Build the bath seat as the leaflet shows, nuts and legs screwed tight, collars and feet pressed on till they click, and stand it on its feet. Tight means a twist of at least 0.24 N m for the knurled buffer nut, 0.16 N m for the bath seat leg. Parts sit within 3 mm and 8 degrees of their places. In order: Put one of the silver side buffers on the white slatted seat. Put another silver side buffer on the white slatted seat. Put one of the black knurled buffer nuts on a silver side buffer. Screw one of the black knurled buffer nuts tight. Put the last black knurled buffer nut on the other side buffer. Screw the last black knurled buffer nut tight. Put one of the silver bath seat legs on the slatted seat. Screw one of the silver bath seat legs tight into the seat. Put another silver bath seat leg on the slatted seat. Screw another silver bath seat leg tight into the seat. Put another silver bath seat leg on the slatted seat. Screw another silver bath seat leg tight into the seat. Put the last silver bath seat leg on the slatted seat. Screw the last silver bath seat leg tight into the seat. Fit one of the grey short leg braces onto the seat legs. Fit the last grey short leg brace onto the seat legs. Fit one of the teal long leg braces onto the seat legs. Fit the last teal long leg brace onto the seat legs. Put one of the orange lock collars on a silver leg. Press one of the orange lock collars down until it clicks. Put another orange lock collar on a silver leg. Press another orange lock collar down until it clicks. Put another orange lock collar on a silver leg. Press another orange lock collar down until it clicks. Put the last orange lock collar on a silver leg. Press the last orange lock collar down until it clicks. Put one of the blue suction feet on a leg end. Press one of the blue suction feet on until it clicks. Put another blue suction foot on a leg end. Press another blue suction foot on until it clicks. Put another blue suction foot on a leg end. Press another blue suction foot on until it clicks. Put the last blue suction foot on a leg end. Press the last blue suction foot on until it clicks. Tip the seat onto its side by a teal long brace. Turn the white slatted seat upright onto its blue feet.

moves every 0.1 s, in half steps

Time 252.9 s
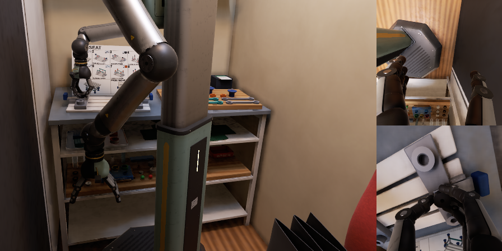C521 R371610632500600500401500513027t500483644i523508643m500528647r477512644e443524632 L427658481499600498404498471126t500576645i523426647m500426647r477426647e481534450

R502498500500512500500
R502498500500514498500
R502498500500498500500
hold
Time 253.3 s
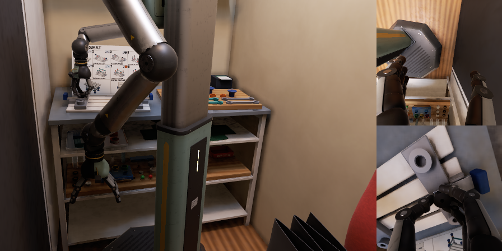C521 R371610632499600500401499517027t500483644i523508643m500528647r477511644e444524632 L427658481499600498404498471126t500576645i523426647m500426647r477426647e481534450

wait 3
Rt500515493m500480494r500498499
Rt500505499m500494499r500499500
Rt500499500i500501500m500501500r500501500
hold
R502498498t500499499i500502500r500501500
Ri500502500m500501500r500502500
